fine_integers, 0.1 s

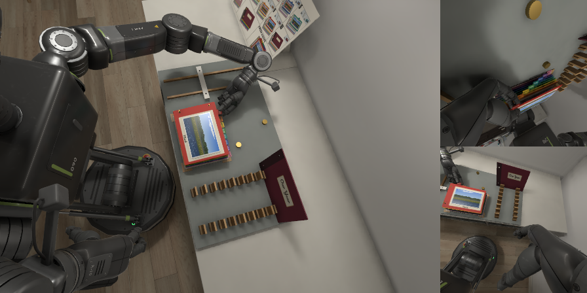R 252 -189 1104, -43 22 -88, 90 -1 -44, 96, tips 15 -12 123, 23 106 124, 6 106 125, -10 40 66, -22 39 60. L 464 230 872, -63 -76 15, 8 13 99, 6, tips 15 -36 124, 23 -58 125, 6 -58 124, -10 -42 56, -22 -41 52. Base. Camera 426 -155 1592, 6 33 -94, 99 8 9
25168,-18899,110388,-19424,-18193,2274,9600,1507,-1225,12300,2329,10557,12428,590,10632,12533,-984,4037,6603,-2153,3864,6013,46410,23049,87238,13481,-5053,-5556,646,1455,-3640,12397,2306,-5780,12489,593,-5793,12436,-1041,-4248,5648,-2203,-4114,5155,0,0,0

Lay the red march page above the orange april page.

25132,-18897,110402,-19430,-18201,2261,9600,1492,-1200,12307,2333,10557,12427,544,10633,12532,-986,4041,6654,-2086,3839,6042,46290,22936,87597,14820,-5547,-5305,1363,1459,-3330,12449,2307,-5967,12494,593,-6393,12536,-1041,-4048,6348,-2103,-3914,5755,1,0,0
